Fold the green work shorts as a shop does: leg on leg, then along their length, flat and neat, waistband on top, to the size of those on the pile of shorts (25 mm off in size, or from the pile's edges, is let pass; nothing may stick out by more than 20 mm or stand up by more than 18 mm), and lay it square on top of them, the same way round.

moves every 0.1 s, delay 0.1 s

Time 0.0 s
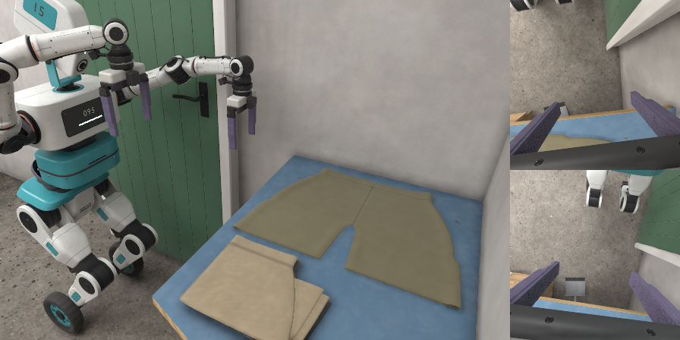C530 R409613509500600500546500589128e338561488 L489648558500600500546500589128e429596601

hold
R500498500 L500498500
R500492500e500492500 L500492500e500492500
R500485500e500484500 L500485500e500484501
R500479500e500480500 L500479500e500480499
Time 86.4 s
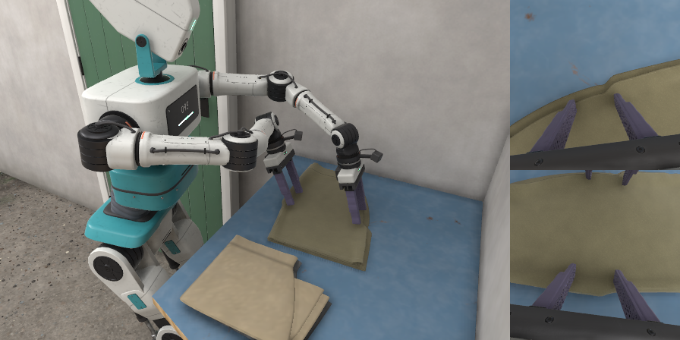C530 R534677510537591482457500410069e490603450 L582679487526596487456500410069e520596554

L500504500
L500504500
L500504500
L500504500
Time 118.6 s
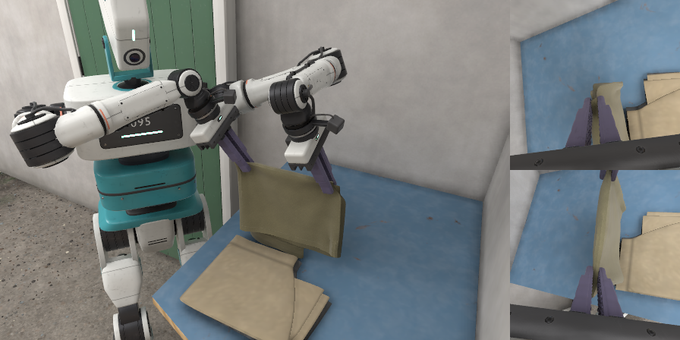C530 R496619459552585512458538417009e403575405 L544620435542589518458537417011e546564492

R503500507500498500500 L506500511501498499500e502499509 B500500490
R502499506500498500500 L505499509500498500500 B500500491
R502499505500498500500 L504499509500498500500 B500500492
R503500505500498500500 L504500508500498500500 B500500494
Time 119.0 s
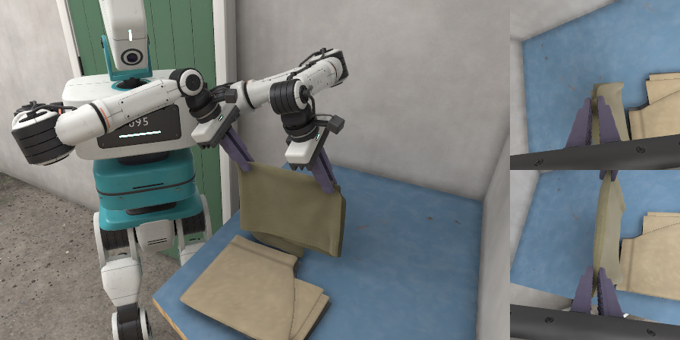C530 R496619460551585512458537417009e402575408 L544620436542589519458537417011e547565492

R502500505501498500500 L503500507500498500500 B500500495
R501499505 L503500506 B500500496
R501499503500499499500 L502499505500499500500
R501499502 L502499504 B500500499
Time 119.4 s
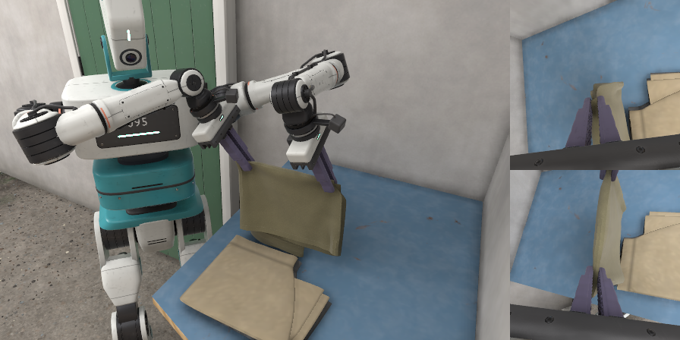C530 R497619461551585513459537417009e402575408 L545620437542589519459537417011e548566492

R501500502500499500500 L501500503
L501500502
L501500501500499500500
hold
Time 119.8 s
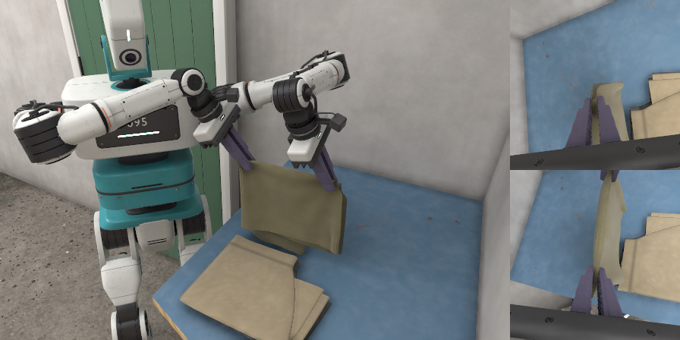C530 R497619461551585513460537416009e403575409 L545620438542589519460537416011e548567493

hold
hold
hold
hold
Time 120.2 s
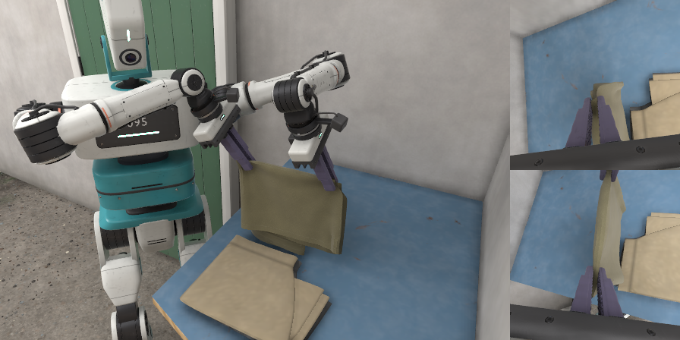C530 R497619461551585513460537416009e403575409 L545620438542589519460537416011e548567493

hold
hold
hold
hold
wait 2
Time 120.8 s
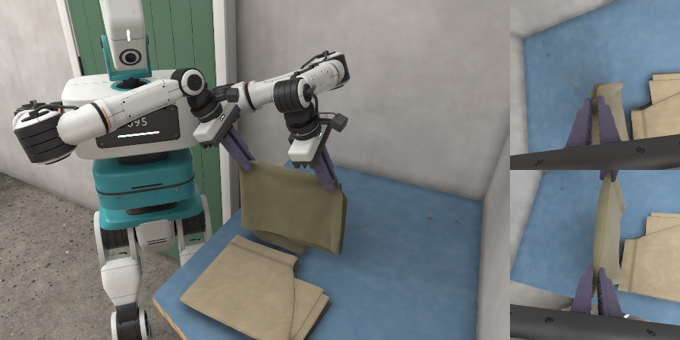C530 R497619461551585513460537416009e403575409 L545620438542589519460537416011e548567493

hold
hold
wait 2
R500502500 L500502500
R499504499 L499504499e499497501
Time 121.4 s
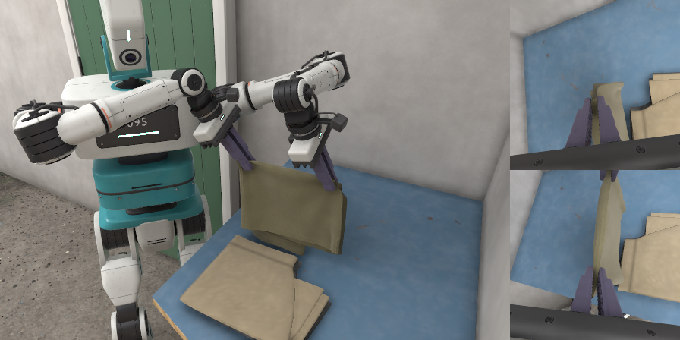C530 R497620461551585513460537416009e403575409 L545620438542589519460537416011e548567493

R499505499 L499505498e498494501
R498505499 L499504498e499496501
R498505499499500500500 L499505499499500500500e500500500
R499505498 L499506498
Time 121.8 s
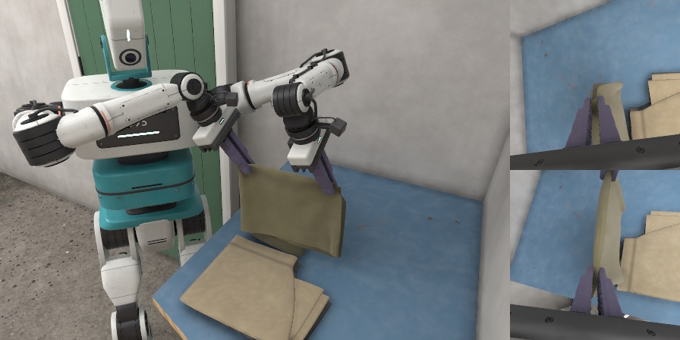C530 R496622461551585513460537416009e402576408 L545622438542589519460537416011e548565493

R499506498 L499507498
R498507498 L498507498
R498507498 L498507497500501500500
R498508498 L498507497
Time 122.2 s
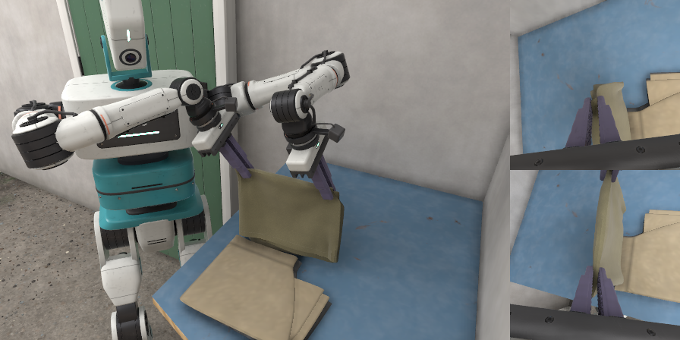C530 R496625460551585512460536416009e401578407 L544626437542589519460536416011e548566492

R498508498 L498508497
R498508497 L498508497
R498508496 L498508496
R498508496 L498508496
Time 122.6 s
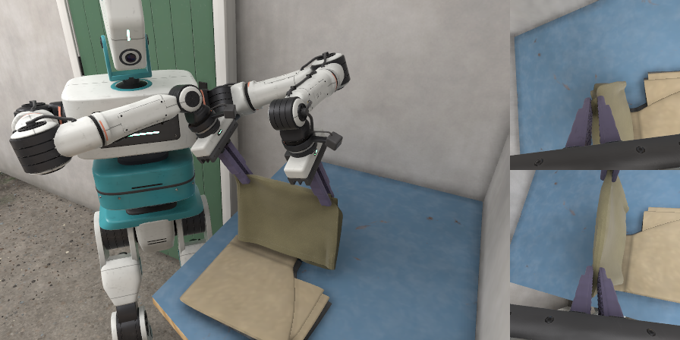C530 R495629458551585512460536416009e400580406 L543630435542589519459537416011e548567490

R497508495501500500500 L498508495
R497507494 L497507494501500500500
R496506493501500499500 L496506493
R495506492 L496506492
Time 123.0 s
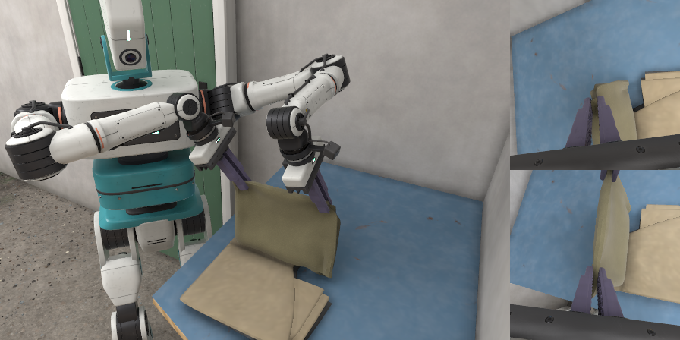C530 R494632456552585513460537416009e398582404 L542633433542589520459538417011e547567486

R495505491 L495505491500500499500e495495490
R495504491501500500500 L495504490
R494503490 L495502490501500499500
R494503490501500500500 L494503489
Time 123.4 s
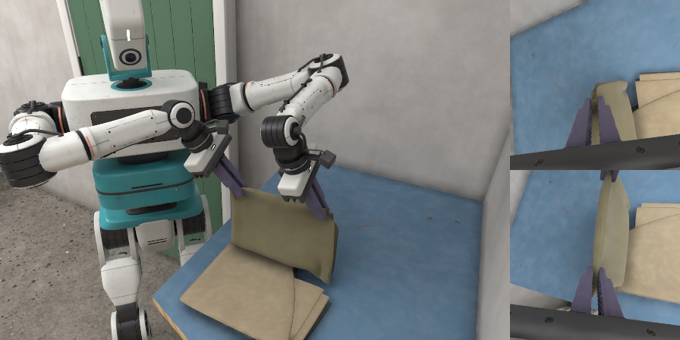C530 R491634452552584514460538417009e393585402 L540635428543588521460539417011e545566481

R495502490 L494502489
R494502489501500499500 L494502490501500500500
R494502489 L494502489
R494502489501500500500 L494502489
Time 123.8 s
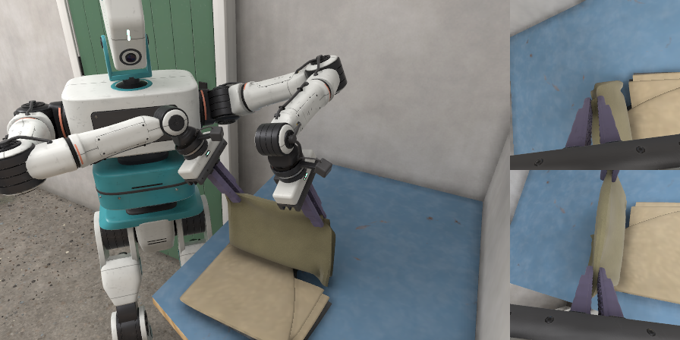C530 R489636447553584515460540417009e389587399 L537636424543588522460540417011e542565475

R495502491502500500500 L495503490501500499500
R495502490 L495503491
R495503490501500499500 L495502491501500499500
R495503491501500499500 L496502491
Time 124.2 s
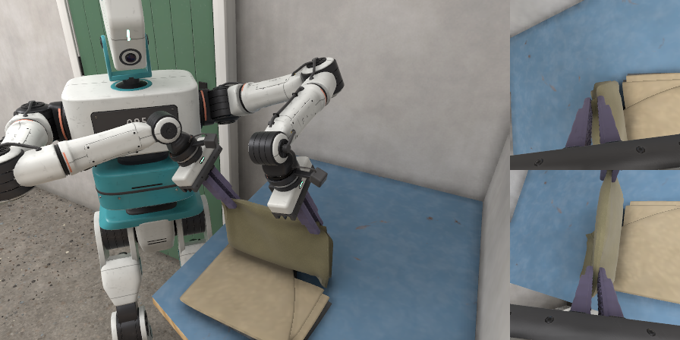C530 R487637442553583517460542418009e384589397 L535637419544587523461542418011e539565469

R495503492 L496503491
R496503492501500500500 L496503492501501500500
R496503493 L496503492
R496503493 L496503492
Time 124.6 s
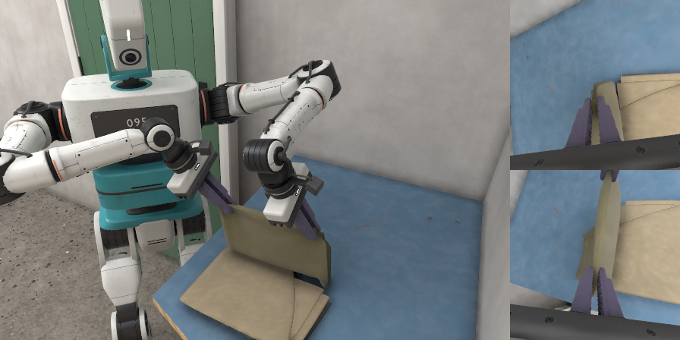C530 R485638439553583518461543419009e381591396 L533639415544586524460543419011e536566465

R496503493 L496503493
R497503494501500499500 L497503494500500499500
R497503494 L497503495
R497503494 L497503495
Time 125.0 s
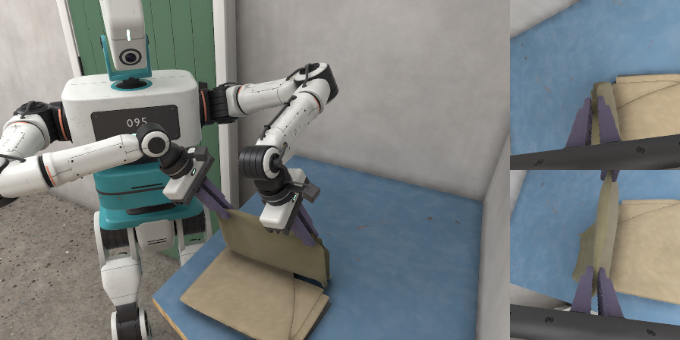C530 R483640436554582518461544419009e377593396 L531640413545586524461543419011e534567462

R497502495 L498503495
R498502496 L498502496501500500500
L499501497
R499500499
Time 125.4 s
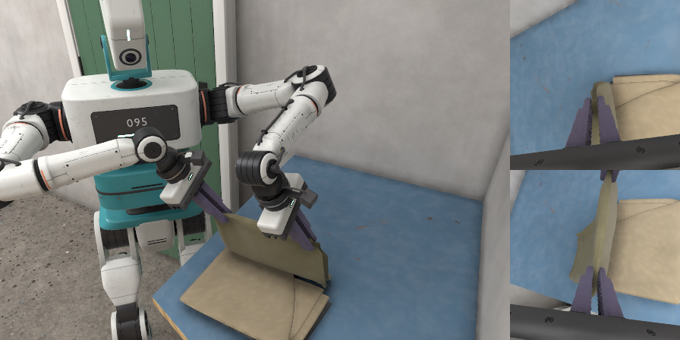C530 R482641434554582518461544419009e376594395 L530641411545586525461544419011e533567460

hold
R500500500
hold
L500500500
R499501499 L499501498
R498503497501500500500 L498503497e495497496
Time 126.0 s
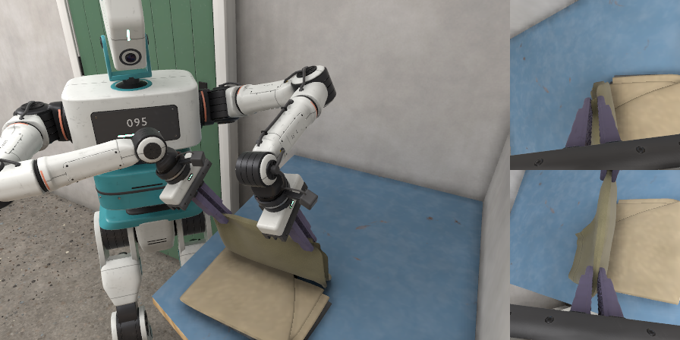C530 R482641434554582518461544419009e376594395 L530641411545586525461544419011e533567459

R497505495 L497505495e494499494
R497505495 L497505494
R497505495501500499500 L497505495501500499500
R497506494 L497505494
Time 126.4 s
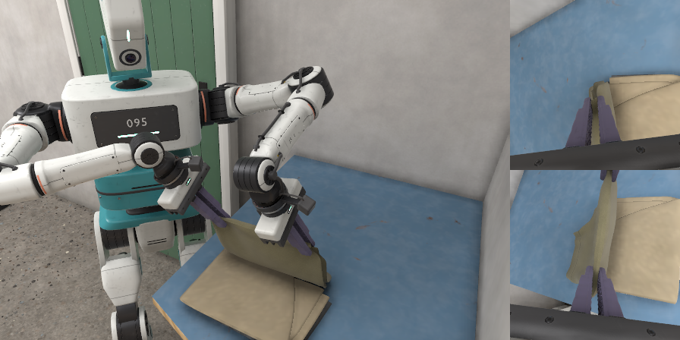C530 R481643432554582519461545419009e373596395 L529643409545586525461544419011e530568457

R496507493 L496507493
R496507493501500500500 L496507493500500500505
R496507492 L496507493
R496508492501500499500 L496508492501500500500
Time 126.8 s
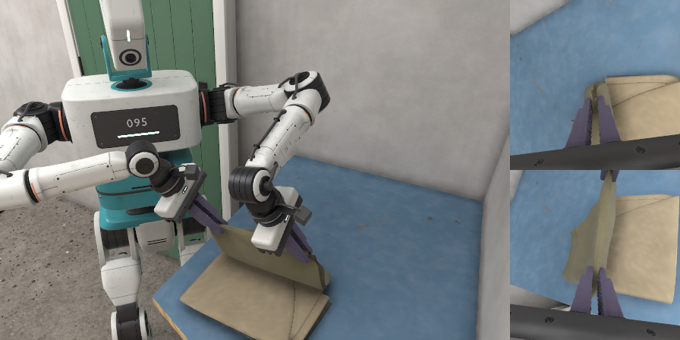C530 R480646429555581520461546420009e370599395 L528646406545585526461545420011e528570453

R496508492501500499500 L496509491
R495509492501500500500 L495509491500500499500
R495509491501500500500 L495509491500500499500
R495510491 L495509491
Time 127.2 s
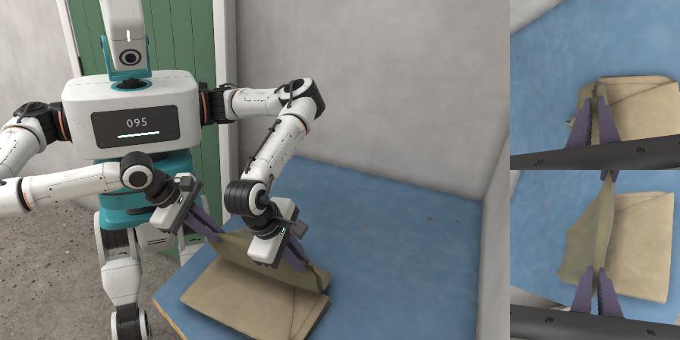C530 R478650425555581521462547420009e367602395 L526650402546584527462547420011e524573449

R495510491 L495510490
R495510490 L495510490
R495510490501500499500 L495511491501500500500
R494510491 L495510490
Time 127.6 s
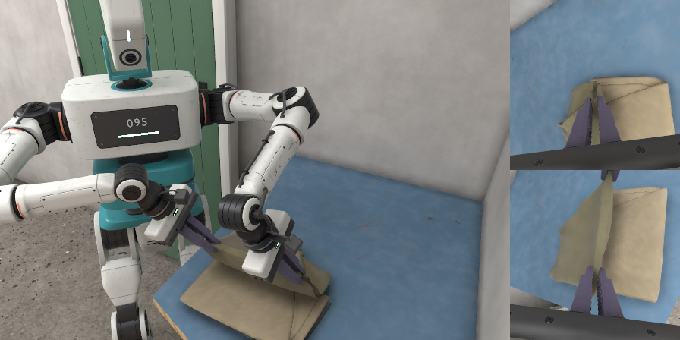C530 R476655421555580522462548421009e363606395 L523655398546584528462547420011e520577444

R494510490 L495510490
R495510491 L496510491500501499500
R495510491 L496510491
R495509491501501500500 L495509491
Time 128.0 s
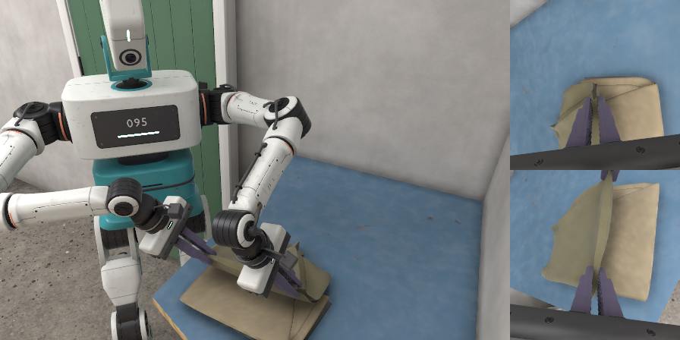C530 R473659417556580522462548421009e360608395 L521659393546584529462548421011e515581440

R495508492 L495509492500500500500
R496508492 L496508492
R496508492 L496508492
R496507492 L496508493
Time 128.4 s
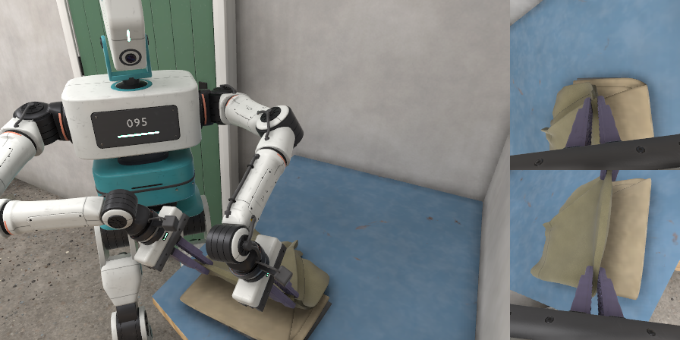C530 R472663413556580523462549422009e358611396 L519663390546584529462549421011e511585437

R496507493501500500500 L496507493
R496506494 L497506494501500499500
R497505494 L497505494
R497505494500500499500 L498505495
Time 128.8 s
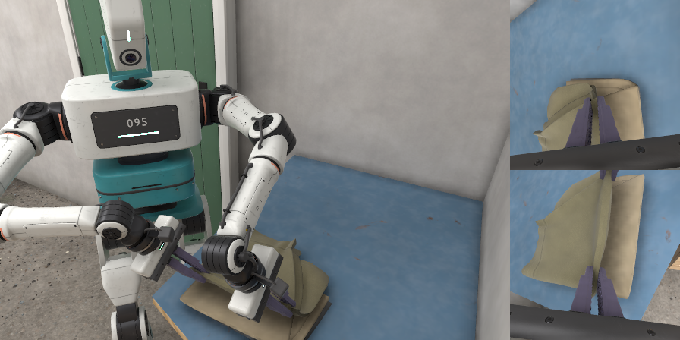C530 R470666410556579524462550422009e357612396 L518666387547583530463550422011e507589435

R497505495 L498505495
R498504496 L498504496
R499502498 L498502497
hold
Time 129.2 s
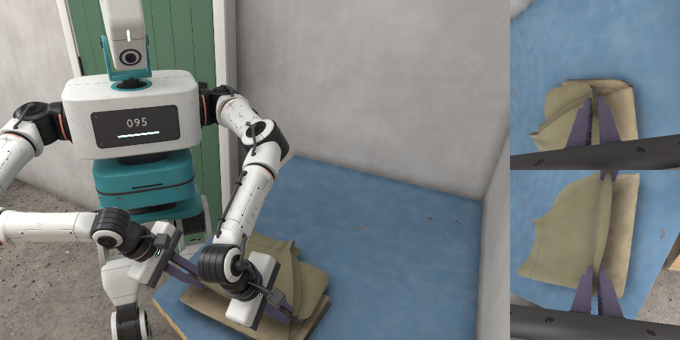C530 R469668408557579524463550422009e356614396 L517668385547583530463550422011e504591434

L500500500
hold
hold
R499500498 L499501498
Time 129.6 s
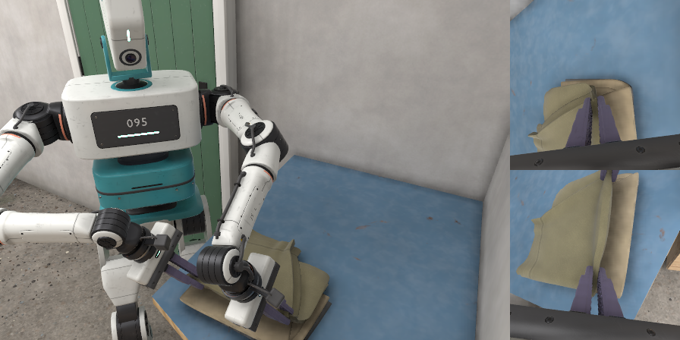C530 R469668408557579524462550422009e356614396 L517668385547583530463550422011e505591434

R498501497 L499501496
R498502495 L498502496501500500500
R497502495 L498502495
R497502494501500500500 L497502494
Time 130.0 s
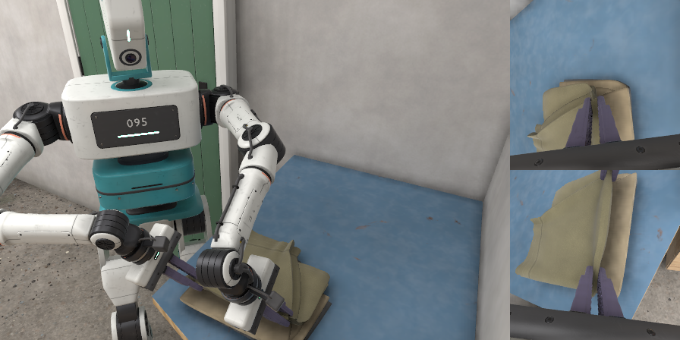C530 R468669407557579524462550422009e355614397 L516669384547583531463550422011e501593433

R497502494 L497502494
R497502494 L497503494
R497502494 L498503494
R497502494 L498502494
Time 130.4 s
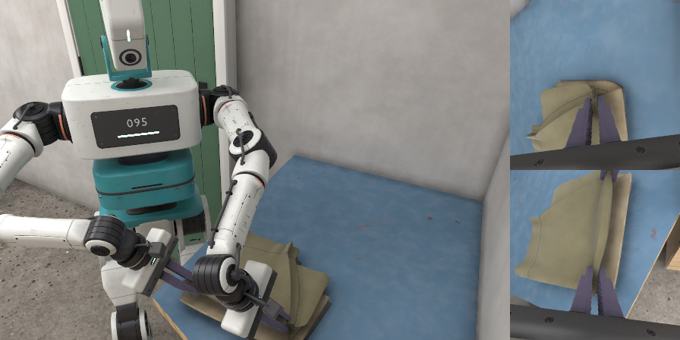C530 R467670404557579524463551422009e354615397 L515670381547583531463550422011e497596431

R497502495 L498502495501501499500
R497502495 L497502495
R498502496 L498502496500500500500
hold
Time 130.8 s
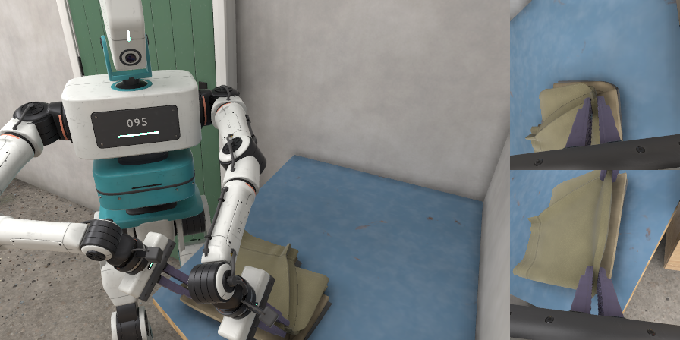C530 R466670402557579524463551423009e353615397 L514671379548582532463552423011e491599430

R499500499
hold
R500500499
R500500499500500500503 L500500499500500500510
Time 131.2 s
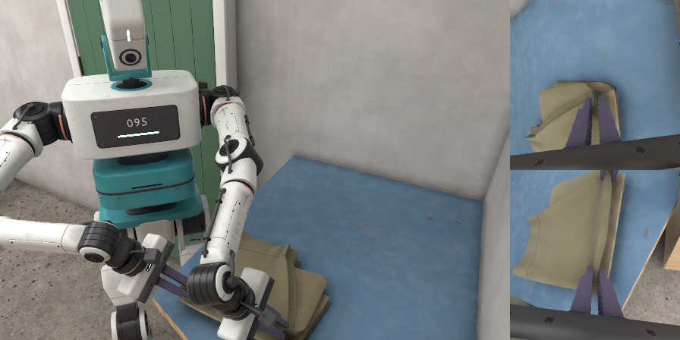C530 R466671402557579524463551423009e353615397 L514671379547582532463551423011e491599430

hold
R499500499500500500506 L499500499500500500506
L500500498
R500499499500500500504 L500500499
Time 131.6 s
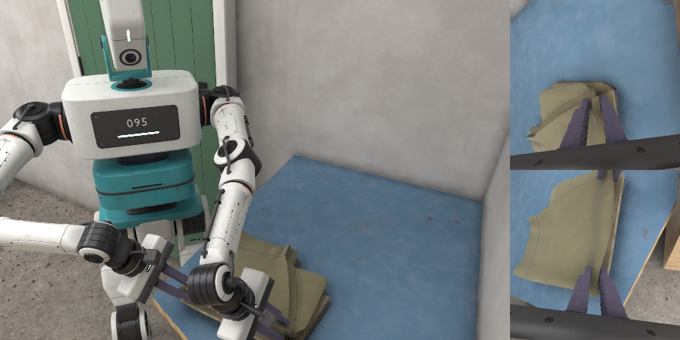C530 R466671401557579524463551423016e353615397 L514671378547582532463552423021e489600430

L500500499
R500499500500500500504 L499499499500500500508
R499499499 L499499499
R499499499501500500505 L499499498500500499512
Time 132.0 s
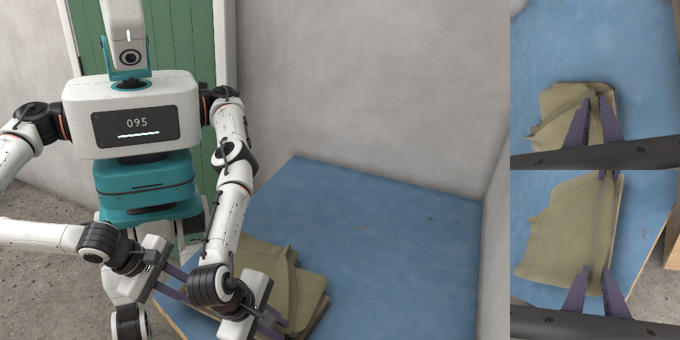C530 R465670401557579524463551423024e353615397 L514671378547582532463552423023e488600430

R499499498 L499499498
R499499499500500500504 L499499498499500500503
R499498498499500500500 L500498498
R499498498498500500503 L500497498498500501504
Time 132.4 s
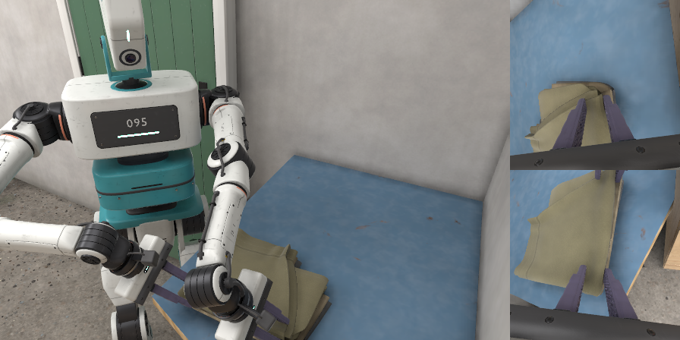C530 R465670400557579525463551423033e353615397 L514670377548582531463551422032e487601430

R499497497498500501500 L498498497498500501500
R499497497498500501504 L499497497498500501504
R498497497498500501500 L498497497498500501500
R497496496498500501500 L498495496498500501500
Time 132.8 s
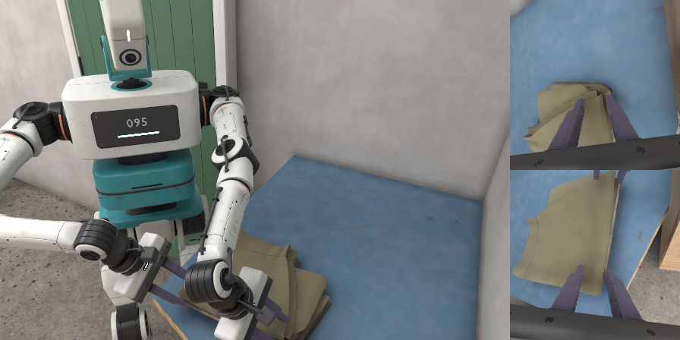C530 R464668399556580522462548421040e353613397 L513669376547584529462548421040e490598430

R498494496497500501500 L497494496498500502500
R497494496497500502500 L497494496497500502500
R497493496497500502500 L497494497497500501500
R497492496497500501500e500496499 L497492496497500501500e506487501
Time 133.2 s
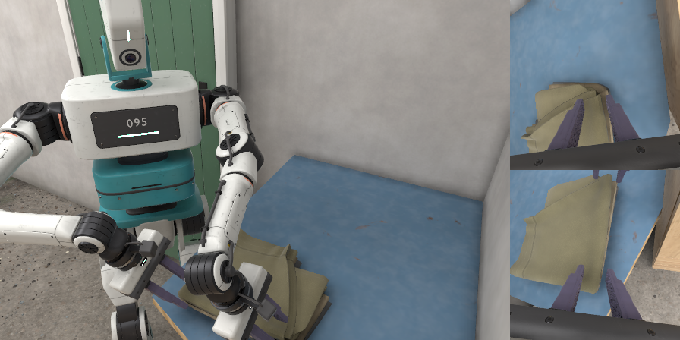C530 R463666397554582519461544419040e352611396 L512666374545586526461544419040e491596430

R497492497497500501500e500488498 L497491497497500502500
R497491498497500502500e499487498 L497490498497499502500
R498489499496500502500e502488498 L498490499496500502500
R499488500496500502500e503488498 L499489499496500502500
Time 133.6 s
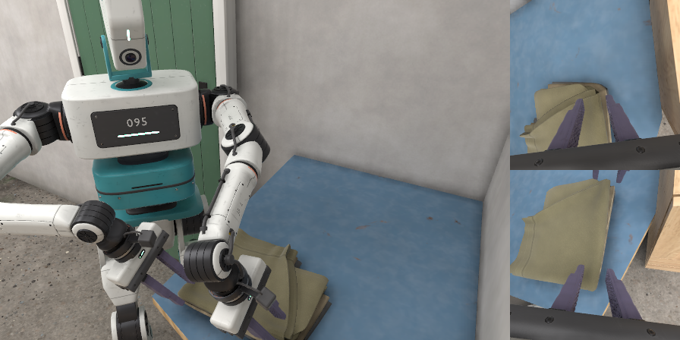C530 R462662396552584515460539417040e352607395 L510662373543588521460539417040e494590431

R499488501496500502500e504488498 L499488500496500503500
R499489501496500502500e502491499 L499489501495500503500
R500489501496500502500 L500488502495500502500
R501489502496500502500 L501489502496500502500
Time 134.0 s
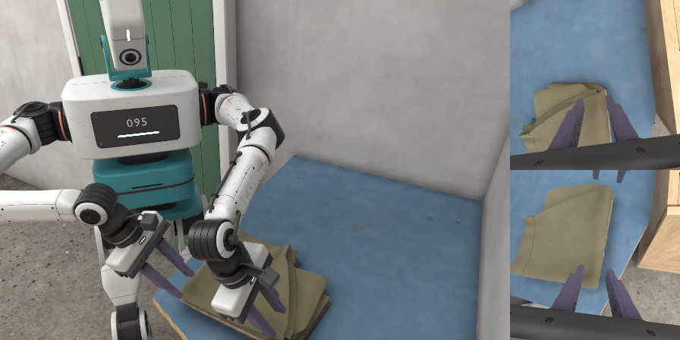C530 R462656396550586508459532415040e353601395 L510656373540591514459531414040e504581435

R500490502496500502500 L501490502497500502500
R500490502497500502500 L500490502497500502500
R500491502497500502500 L499491502497500502500
R501492501497500501500 L500492502
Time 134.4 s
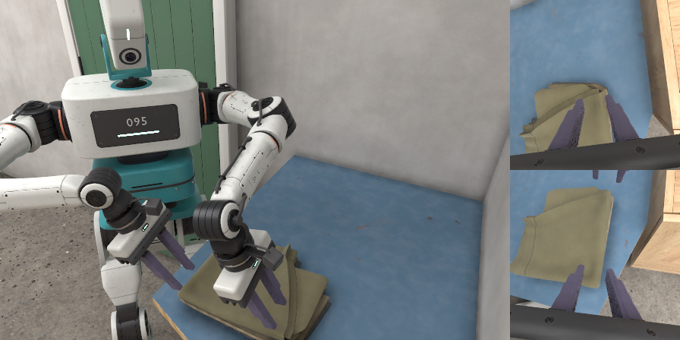C530 R462652397547588504458527413040e355598394 L510653374537592509458526413040e508578437

L500496501499499501500
R500499500
L500500500500500500500
hold
L501500501
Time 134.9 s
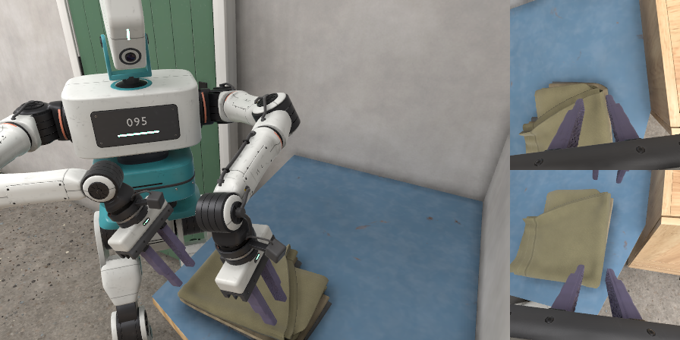C530 R462651397547588502458525413040e355596394 L510651374536593508458524412040e511576439

L502499504499498501500
L503499508498495503503
L504498511498493504500
L504498512498492504500
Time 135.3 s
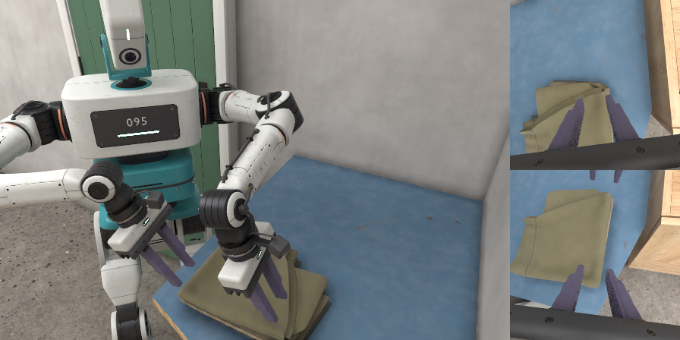C530 R462651397547588502458525413040e355596394 L511651377533594508462521410040e515575442

L504498513498491504500
L505499515497491504500
L505498516497490505500
L505498517497490505504e519494518
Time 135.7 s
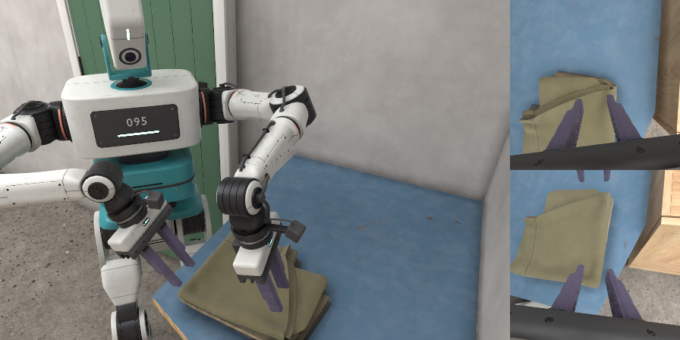C530 R462651397547588502458525413040e355596394 L513650383526596508473515405043e524574448

L506498518497489505500
L506498519497488506500
L506498520497488506500
L506499521496488506504
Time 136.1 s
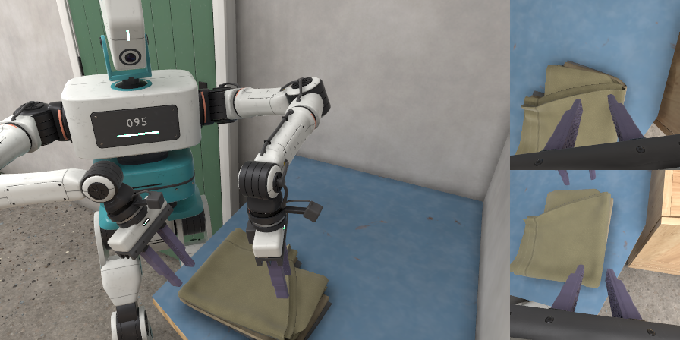C530 R462651397547588502458525413040e355596394 L516649391517598506490508401047e533572458

L506499522496487506500
L507499523496487507500
L507500523496487507500
L507501524496486507504e518503532
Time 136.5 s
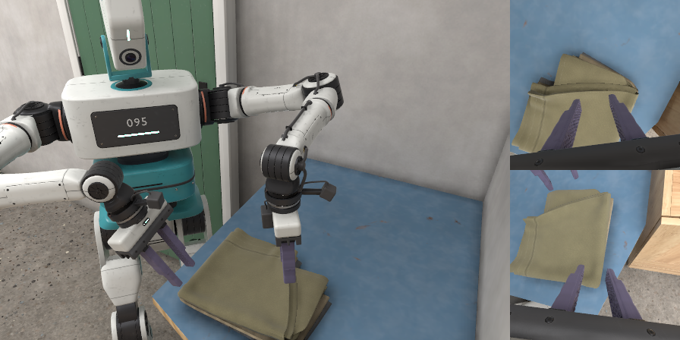C530 R462651397547588502458525413040e355596394 L518648401507600501509501400051e543574471

L506501524496486507500
L506501525496486507500
L506503525496486507500
L505504526496487507504
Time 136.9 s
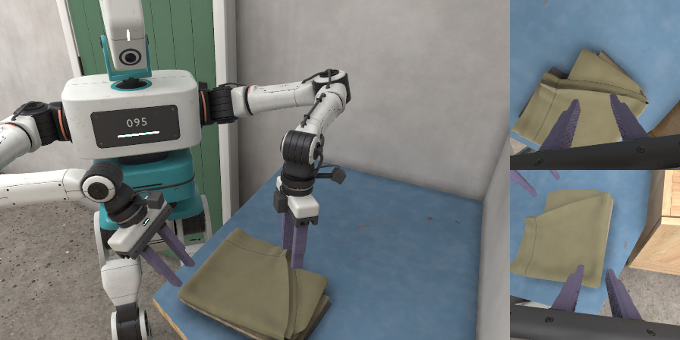C530 R462651397547588502458525413040e355596394 L521649412496600494531496405055e551577488

L505505526496487507500
L505505526496486507500
L505505526496486507500
L505506525496487506504
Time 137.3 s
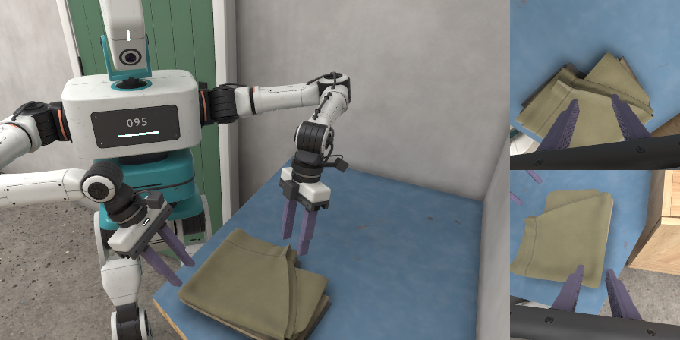C530 R462651397547588502458525413040e355596394 L523651422489598487548494413059e554584503

L505507525496488506500
L504507525497488506500
L503507524497488506500
L503507523497488506503
